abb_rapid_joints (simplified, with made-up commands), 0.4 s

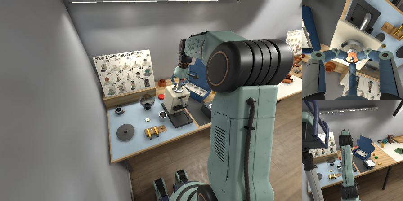R joints 16 21 77 3 72 -107, 513 -144 1036, 1 0 -100, -1 100 0, 24, tips 0 -22 132, 17 9 133, -17 9 133. Torso joints 214. Base. Camera 52 186 1463, 66 -20 -72, -29 -96 0
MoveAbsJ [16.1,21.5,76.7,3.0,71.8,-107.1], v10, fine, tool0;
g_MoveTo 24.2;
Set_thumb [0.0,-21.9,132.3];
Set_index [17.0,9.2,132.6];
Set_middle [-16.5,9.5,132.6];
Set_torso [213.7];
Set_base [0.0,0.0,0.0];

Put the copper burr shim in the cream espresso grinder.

MoveAbsJ [15.9,21.6,77.3,3.0,71.0,-107.0], v20, fine, tool0;
g_MoveTo 9.2;
Set_thumb [0.0,-19.2,130.6];
Set_index [11.8,8.2,130.2];
Set_middle [-10.9,7.5,129.7];
